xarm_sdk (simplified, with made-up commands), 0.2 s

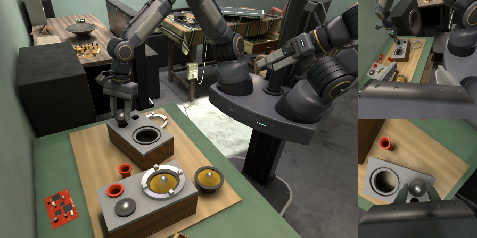R 568 -292 144, 20 7 -98, 34 -94 0, 47. L 285 78 355, 21 -74 -64, -94 4 -34, 110. Camera 941 329 632, -60 -55 -59, -68 73 1
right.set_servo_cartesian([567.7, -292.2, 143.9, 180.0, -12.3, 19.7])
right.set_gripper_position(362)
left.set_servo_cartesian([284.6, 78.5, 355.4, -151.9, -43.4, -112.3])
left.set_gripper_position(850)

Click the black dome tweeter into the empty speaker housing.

right.set_servo_cartesian([567.9, -292.8, 133.1, 180.0, -12.3, 19.7])
right.set_gripper_position(287)
left.set_servo_cartesian([284.6, 78.6, 355.4, -151.9, -43.4, -112.4])
